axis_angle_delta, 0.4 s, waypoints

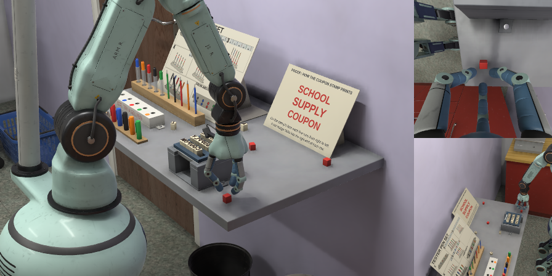R 311 -76 53, 0 0 -100, 87 -49 0, 27, tips 0 -22 147, 19 11 146, -19 11 147. Base. Camera -531 -1244 868, 50 75 -43, 82 -57 -4

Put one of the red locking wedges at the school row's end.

position: 0.1 0.0 -2.8; rotation: -0.64 -0.76 -0.06 0.1; gripper: 2.7; thumb: 0.0 0.0 0.0; index: 0.0 0.0 0.0; middle: 0.0 0.0 0.0
base: 0.0 0.0 0.0
